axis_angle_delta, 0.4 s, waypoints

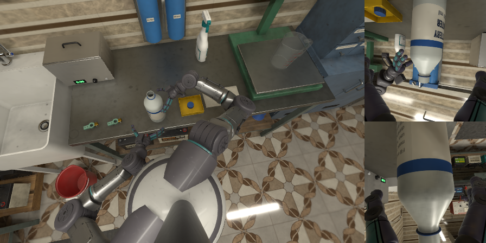R 290 -278 149, 50 59 -63, -76 65 0, 83, tips 0 -56 92, 8 55 94, -8 54 94. L 251 -145 164, 42 -80 -42, 89 46 0, 83, tips 0 63 88, 8 -63 88, -8 -62 88. Camera 12 -46 788, 21 -30 -93, -82 -57 0

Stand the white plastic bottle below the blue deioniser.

right position: 1.7 1.9 -1.2; rotation: -0.46 0.44 -0.77 0.2; thumb: 0.0 0.8 0.4; index: 0.0 -0.9 0.3; middle: 0.0 -1.0 0.3
left position: 0.0 0.0 0.0; index: 0.0 0.0 0.0; middle: 0.0 0.0 0.0
